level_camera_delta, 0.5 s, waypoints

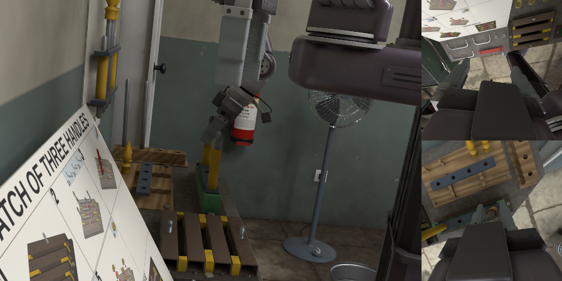R 26 272 1198, -49 87 5, 9 -1 100, 35. L 42 50 592, -1 100 0, 29 0 96, 94. Camera 386, 3 23 97, 99 -13 0

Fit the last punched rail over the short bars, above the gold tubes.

R500489501501500500500 L500500500
